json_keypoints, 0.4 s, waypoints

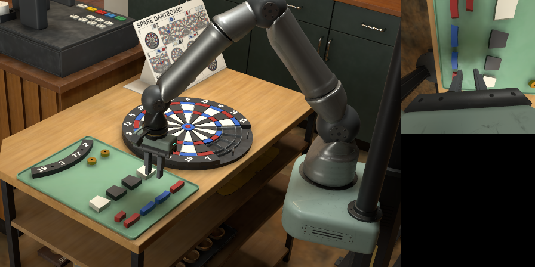R 503 164 76, -1 0 -100, 98 -18 -1, 25. Base. Camera 75 1518 1029, 19 -84 -50, -96 -26 7
{"arm": {"points": [504.4, 164.3, 195.5, 481.1, 168.0, 75.7, 525.7, 159.8, 75.3]}, "base": [0.0, 0.0, 0.000]}

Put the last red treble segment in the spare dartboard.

{"arm": {"points": [541.7, 293.5, 185.5, 519.1, 298.7, 65.6, 563.1, 287.8, 65.4]}, "base": [-0.1, -0.1, 0.000]}
